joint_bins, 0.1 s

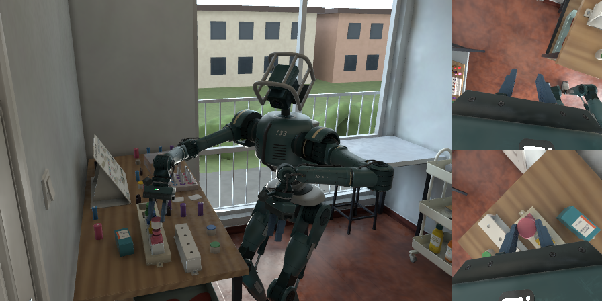R joints 75 16 -66 60 -114 75 4, 657 -69 169, 34 25 -91, 59 -81 0, 36. L joints 95 71 -93 117 80 -83 27, 445 324 197, 26 5 -97, -32 -94 -13, 40. Torso joints 367. Base. Camera 1285 1023 853, -63 -71 -32, -75 66 1

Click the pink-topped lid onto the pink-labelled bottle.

128 126 128 124 128 126 126 59 128 128 128 128 128 128 128 93 128 128 128 128
